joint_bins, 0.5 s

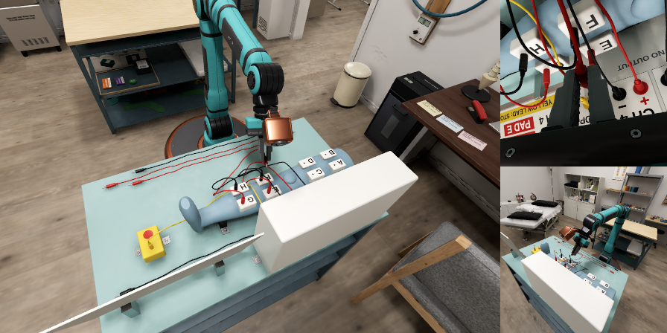R joints 23 -12 106 -8 56 15, 592 -248 1044, 41 -30 -86, 57 82 -1, 10. Base. Camera 900 -668 1651, -40 47 -79, 69 72 7

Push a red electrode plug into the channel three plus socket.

99 137 111 138 134 107 0 128 128 128
